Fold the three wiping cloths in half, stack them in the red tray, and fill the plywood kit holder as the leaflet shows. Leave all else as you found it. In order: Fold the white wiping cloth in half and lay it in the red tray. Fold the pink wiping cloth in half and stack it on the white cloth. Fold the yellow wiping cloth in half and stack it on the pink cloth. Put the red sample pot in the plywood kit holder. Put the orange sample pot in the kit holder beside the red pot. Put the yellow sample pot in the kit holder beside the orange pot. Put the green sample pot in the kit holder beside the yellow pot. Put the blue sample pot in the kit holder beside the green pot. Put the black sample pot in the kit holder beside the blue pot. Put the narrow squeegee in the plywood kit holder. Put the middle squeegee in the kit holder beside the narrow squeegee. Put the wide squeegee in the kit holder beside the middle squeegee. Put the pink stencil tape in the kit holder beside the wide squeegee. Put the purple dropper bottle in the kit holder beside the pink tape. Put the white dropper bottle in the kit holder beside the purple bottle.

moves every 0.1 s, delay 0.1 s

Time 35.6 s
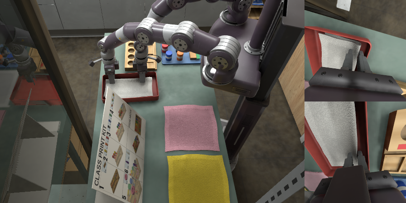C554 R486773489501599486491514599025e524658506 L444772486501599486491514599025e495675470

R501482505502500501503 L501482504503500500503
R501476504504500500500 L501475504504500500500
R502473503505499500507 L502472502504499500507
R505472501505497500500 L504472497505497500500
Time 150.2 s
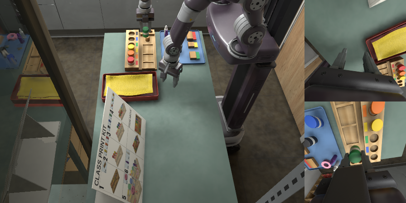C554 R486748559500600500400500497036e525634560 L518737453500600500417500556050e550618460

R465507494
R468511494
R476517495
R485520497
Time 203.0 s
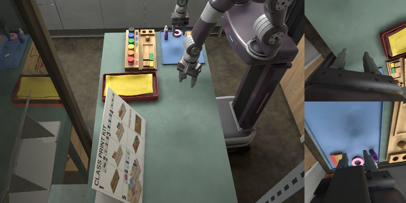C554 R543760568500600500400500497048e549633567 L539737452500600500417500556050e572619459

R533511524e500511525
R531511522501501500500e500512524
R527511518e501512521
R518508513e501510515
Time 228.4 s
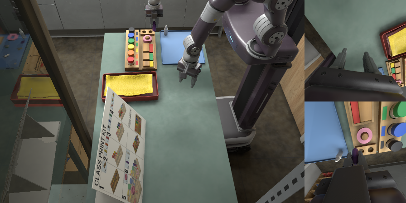C554 R500756581501600500400501497021e541643573 L539737452500600500417500556050e572619459

R473504509
R476507507
R480509505
R487508503
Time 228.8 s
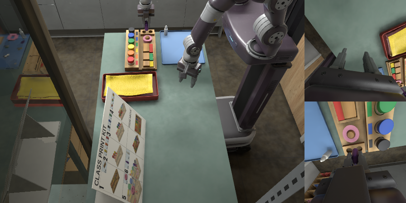C554 R490759584501600500400501497021e536651575 L539737452500600500417500556050e572619459

R494505501
R498502500
hold
hold
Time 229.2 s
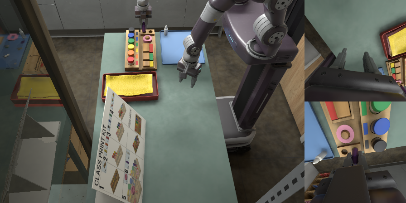C554 R488761585501600500400501498021e536654575 L539737452500600500417500556050e572619459

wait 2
R502500500
R502502501
R502503501
R501504500
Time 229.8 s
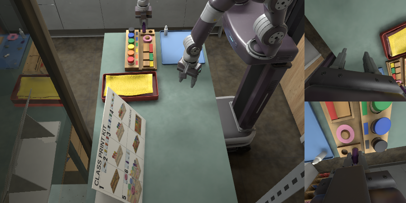C554 R488762585501600500400501498021e535654575 L539737452500600500417500556050e572619459

R501504500
R501504500
R501503500
R501503499
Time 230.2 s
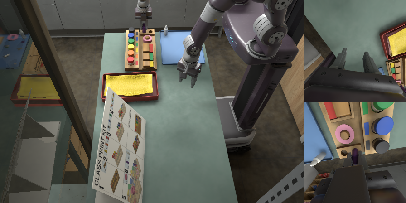C554 R488764585500600500400500498021e535656575 L539737452500600500417500556050e572619459

R501503499
R501504500
R501504500
R501504500
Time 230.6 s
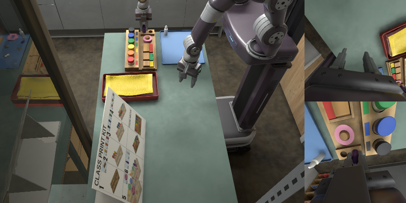C554 R488766585501600500400501498021e535658575 L539737452500600500417500556050e572619459

R501503500
R501503500
R501499500
hold
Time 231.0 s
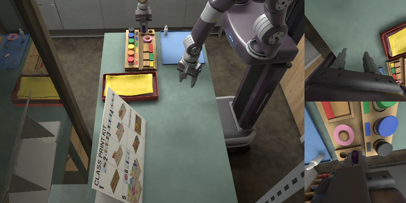C554 R488767585500600500400500498021e535659575 L539737452500600500417500556050e572619459

hold
hold
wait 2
R501499500500500500515
hold
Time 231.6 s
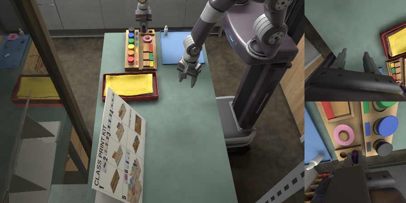C554 R488767585500600500400500498021e535659575 L539737452500600500417500556050e572619459

hold
hold
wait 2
R502495499
R502490499
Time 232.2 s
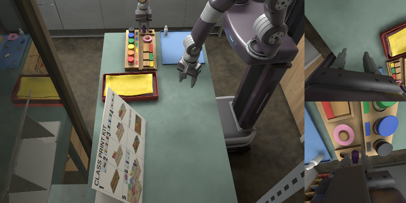C554 R488766585501600500400501498036e535658575 L539737452500600500417500556050e572619459

R501483500500500501500
R501477500500501501503
R503473500500506500500
R505474500500511500500
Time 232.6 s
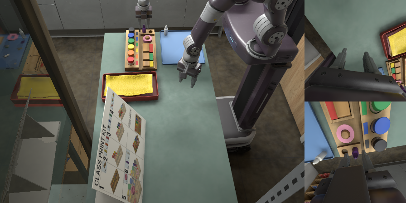C554 R488758585500600500400500501039e537651575 L539737452500600500417500556050e572619459

R507481500500515500500
R510489500499516500500
R514494500499516499500
R516496500500516499500
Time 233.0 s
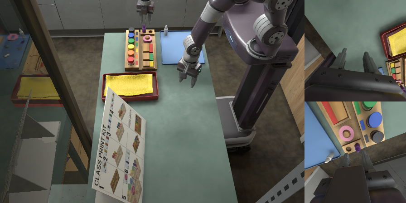C554 R492753585500600500403500523039e539644575 L539737452500600500417500556050e572619459

R516497500500517500500
R516498500500517500500
R516498501500516500500
R517499501500516499503
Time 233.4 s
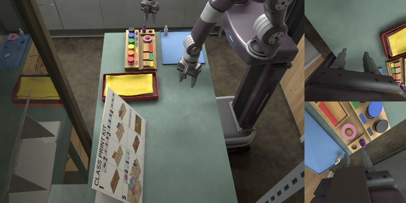C554 R499752585499600500411499546039e542640575 L539737452500600500417500556050e572619459

R517499500500516499500
R517500500500516500500
R517500500500516500500
R517500500500517500500
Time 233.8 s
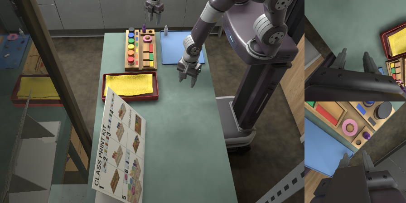C554 R505752585499600500425500566042e545637576 L539737452500600500417500556050e572619459

R517500501500517500500
R518500501500516500500
R518501500500516500500
R518501500500516499500
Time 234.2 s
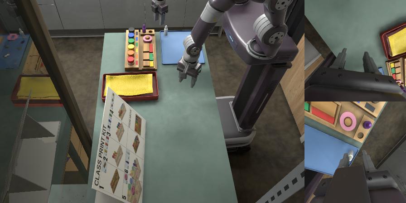C554 R512752585499600500443499582042e547635576 L539737452500600500417500556050e572619459

R519502500499516499500
R517503500499516500500
R516507500500516500500
R512510501500516500500
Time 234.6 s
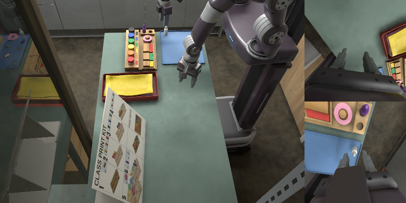C554 R519754585500600500464500593042e549634577 L539737452500600500417500556050e572619459

R508516501500513500500
R505521500500510500500
R503518500500506500500
R501511500
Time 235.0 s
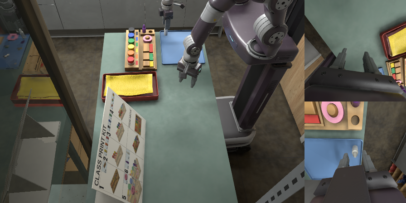C554 R522762585500600500479500598042e547640578 L539737452500600500417500556050e572619459

hold
hold
hold
hold
R501501500
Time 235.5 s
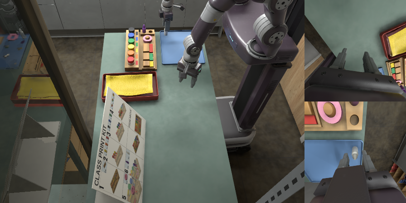C554 R522763585500600500479500598042e546641578 L539737452500600500417500556050e572619459

R501503500500500500497
R501506500
R501508500
R502509499
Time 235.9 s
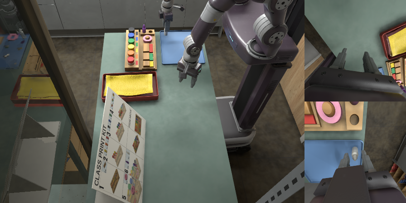C554 R522765585500600500479500598039e545643579 L539737452500600500417500556050e572619459

R502509499
R501507500
R501504500
R501501500
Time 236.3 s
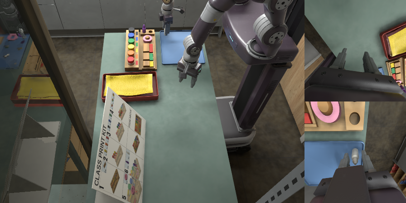C554 R522769585500600500479500598039e544646579 L539737452500600500417500556050e572619459

hold
hold
R501499500500500500497
hold
R501499500500500500497
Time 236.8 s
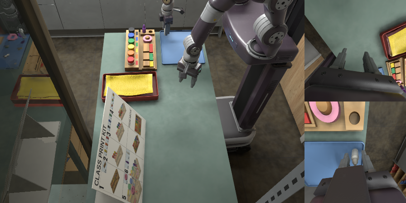C554 R522769585500600500479500598036e544646579 L539737452500600500417500556050e572619459

hold
R501499500500500500497
hold
R501499500500500500497
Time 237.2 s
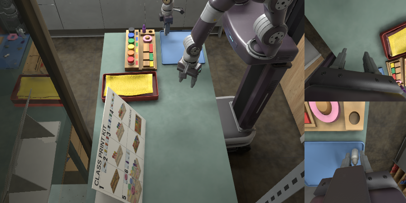C554 R522769585500600500479500598030e544646579 L539737452500600500417500556050e572619459

hold
R501499499500500500497
hold
R501499500500500500497
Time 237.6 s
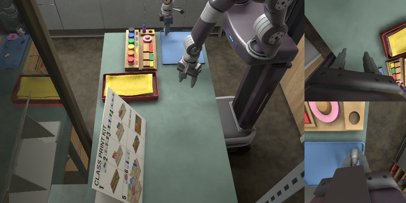C554 R522769585500600500479500598024e544646579 L539737452500600500417500556050e572619459

hold
R500499500500500501497
hold
hold
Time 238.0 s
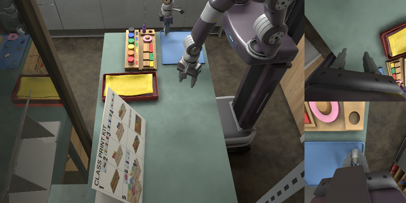C554 R522769585499600500479500598021e544646579 L539737452500600500417500556050e572619459

hold
R501496500
R501492500
R501485500
R499479499
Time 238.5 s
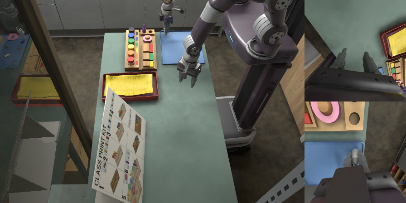C554 R522767585499600500479500598021e545643579 L539737452500600500417500556050e572619459

R491477499
R482480499
R474486499
R471492499
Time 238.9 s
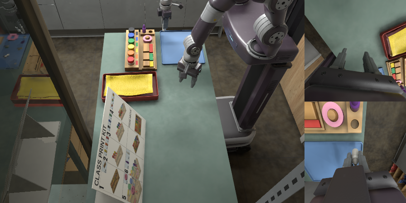C554 R517759585499600500479500598021e546639577 L539737452500600500417500556050e572619459

R470497499
R471499499
R474503500
R479506500
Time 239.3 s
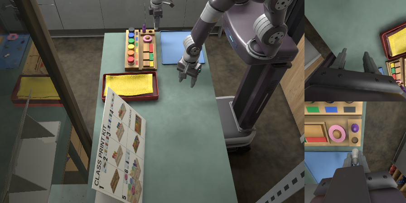C554 R504758585500600500479500598021e541644576 L538737452500600500417500556050e572619459

R487507499
R493505499
R498503500
hold
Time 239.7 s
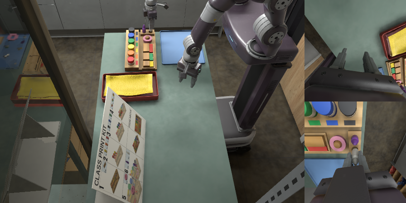C554 R498761585500600500479500598021e539648576 L539737452500600500417500556050e572619459

hold
hold
R501499499
R501501498
R501503498
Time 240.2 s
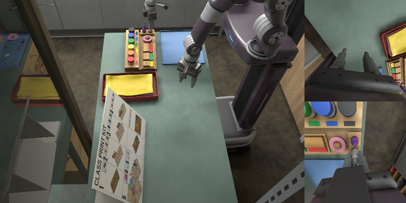C554 R498761585499600500479500598021e539648576 L539737452500600500417500556050e572619459

R501503499
R501503500
R501503500
R501503500
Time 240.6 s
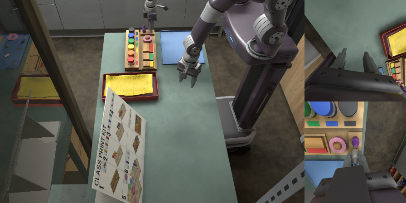C554 R498763585499600500479500598021e539649576 L539737452500600500417500556050e572619459

R501503499
R501503499
R501503500
R501502500
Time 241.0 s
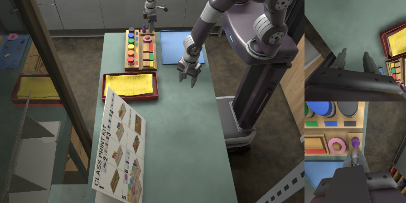C554 R498765584499600500479500598021e538651576 L539737452500600500417500556050e572619459

R501502500
R501503500
R501503500
R501503500
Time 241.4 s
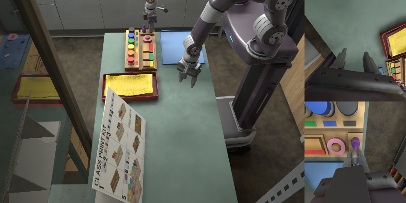C554 R498767585499600500479500598021e538652576 L539737452500600500417500556050e572619459

R501503500
R501499500
hold
hold
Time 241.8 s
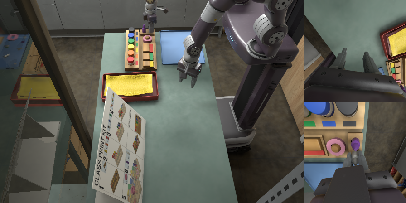C554 R498767585499600500479500598021e538653576 L539737452500600500417500556050e572619459

hold
hold
hold
R501499500500500500515
hold
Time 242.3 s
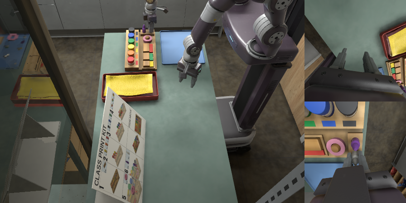C554 R498767585499600500479500598022e538652576 L539737452500600500417500556050e572619459

hold
hold
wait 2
R501495499
R501491499
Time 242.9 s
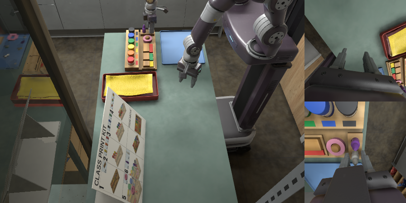C554 R498767585499600500479500598036e538652576 L539737452500600500417500556050e572619459

R501484500500500499500
R502477500500500499514
R502471499
R504468499500500500521
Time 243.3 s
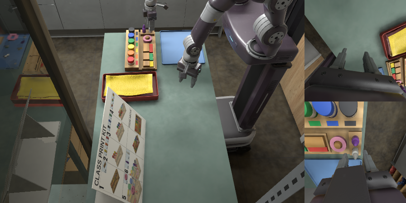C554 R498758585500600500479500598050e540645575 L539737452500600500417500556050e572619459

R508467498
R512468497500500500515
R517471495
R520474495500500499509
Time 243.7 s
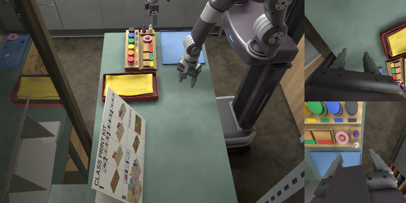C554 R503745583499600500479500598083e546633574 L539737452500600500417500556050e572619459

R521478495
R519482496
R515488497
R510493498
